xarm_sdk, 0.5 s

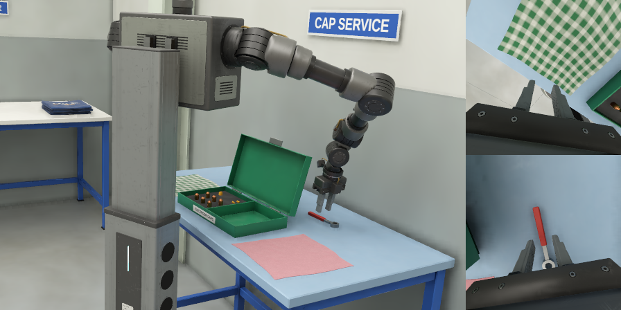R 406 -376 47, 8 18 -98, 92 -40 0, 34. L 306 290 107, 0 0 -100, -6 -100 0, 33. Base. Camera -1343 -1088 659, 82 52 -23, 54 -84 5
right.set_servo_cartesian([405.6, -376.4, 47.3, 180.0, -11.0, 66.4])
right.set_gripper_position(262)
left.set_servo_cartesian([306.1, 290.4, 107.5, -179.8, 0.1, -3.5])
left.set_gripper_position(253)
base.move(0.0, 0.0, 0.0)

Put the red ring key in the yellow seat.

right.set_servo_cartesian([402.5, -376.1, 16.1, 180.0, -11.0, 65.4])
right.set_gripper_position(231)
left.set_servo_cartesian([306.2, 290.5, 107.4, -179.8, 0.1, -3.5])
base.move(0.1, -0.1, 0.0)
